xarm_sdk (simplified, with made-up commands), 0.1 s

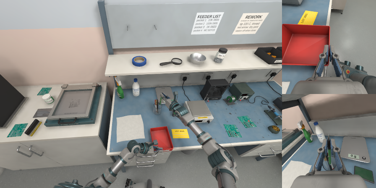R 732 -34 220, 78 60 -18, 57 -80 -18, 8. L 372 -64 52, 26 -77 -58, -95 -32 0, 2. Base. Camera 66 14 932, 67 13 -74, 19 -98 0
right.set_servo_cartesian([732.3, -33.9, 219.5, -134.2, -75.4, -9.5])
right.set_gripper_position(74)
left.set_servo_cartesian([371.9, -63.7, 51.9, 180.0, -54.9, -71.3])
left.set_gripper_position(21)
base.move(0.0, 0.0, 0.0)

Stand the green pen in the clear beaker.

right.set_servo_cartesian([730.3, -35.6, 184.6, -134.3, -75.4, -9.4])
right.set_gripper_position(1)
left.set_servo_cartesian([371.7, -63.4, 52.0, 180.0, -54.9, -71.3])
left.set_gripper_position(0)
base.move(0.0, -0.1, 0.0)
